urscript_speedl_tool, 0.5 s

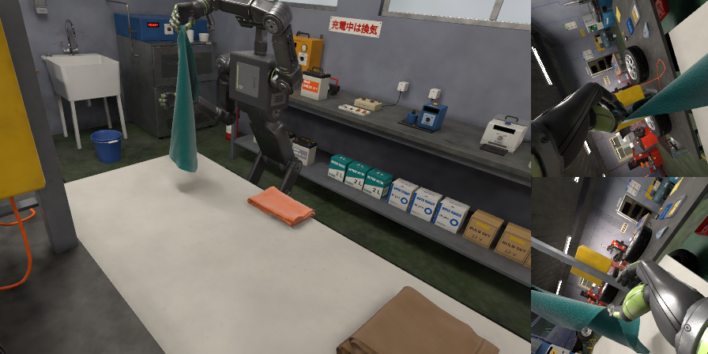R -391 429 1492, 30 -22 -93, -95 1 -31, 46, tips 15 16 124, 21 77 125, 4 78 126, -12 79 122, -27 81 110. L -299 125 1321, 5 44 -90, 100 -6 3, 0, tips 15 -47 122, 21 -54 125, 4 -55 124, -12 -50 122, -27 -52 109. Base. Camera 1549, 4 47 88, 100 -8 0

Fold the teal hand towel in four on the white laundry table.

speedl(in_tool([-0.082, -0.003, -0.026, -0.24, 0.10, -0.07]), a=5) # right
rq_move(132) # right
set_thumb([0.000, 0.000, 0.000]) # right
set_index([0.000, 0.000, 0.000]) # right
set_middle([0.000, 0.000, 0.000]) # right
set_ring([0.000, 0.000, 0.000]) # right
set_little([0.000, 0.000, 0.000]) # right
speedl(in_tool([-0.019, -0.027, -0.010, -0.14, 0.02, -0.06]), a=5) # left
rq_move(255) # left
set_thumb([0.000, 0.000, 0.000]) # left
set_index([0.000, 0.000, 0.000]) # left
set_middle([0.000, 0.000, 0.000]) # left
set_ring([0.000, 0.000, 0.000]) # left
set_little([0.000, 0.000, 0.000]) # left
set_base([0.000, 0.000, 0.000])
